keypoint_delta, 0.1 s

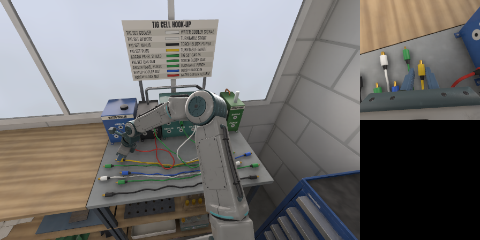R -306 609 505, -50 86 2, 6 1 100, 26. Base. Head -11 37. Camera 654, 0 60 80, 100 0 0

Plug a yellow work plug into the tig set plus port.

R499506501500501502500500502
